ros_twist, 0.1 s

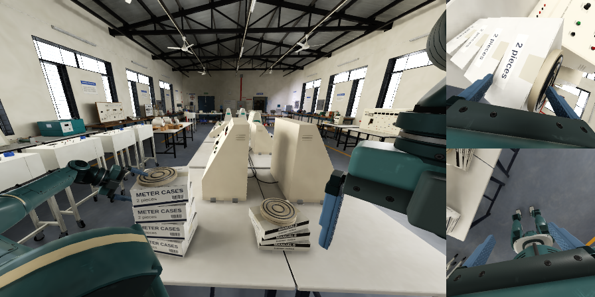R 288 25 523, 0 0 -100, 0 -100 0, 110. L 209 735 339, 81 -12 -58, 57 -10 82, 110. Camera 94 66 681, 65 70 -29, 73 -68 0

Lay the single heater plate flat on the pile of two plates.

right_twist: {linear: {x: 0.000, y: 0.000, z: 0.000}, angular: {x: 0.00, y: 0.00, z: 0.00}}
right_gripper: {position: 0.110}
left_twist: {linear: {x: -0.092, y: 0.014, z: -0.001}, angular: {x: 0.00, y: 0.00, z: 0.00}}
left_gripper: {position: 0.110}
